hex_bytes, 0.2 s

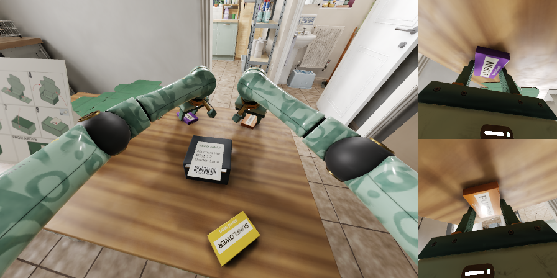R 180 340 492, 26 87 42, -86 0 52, 54. L -93 338 515, -35 85 41, -76 -1 -64, 54. Base. Camera 356, 0 68 73, 100 0 0

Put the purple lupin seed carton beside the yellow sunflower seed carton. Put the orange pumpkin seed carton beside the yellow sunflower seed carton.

8008008008008008008807F680A7F9800800800871800800800
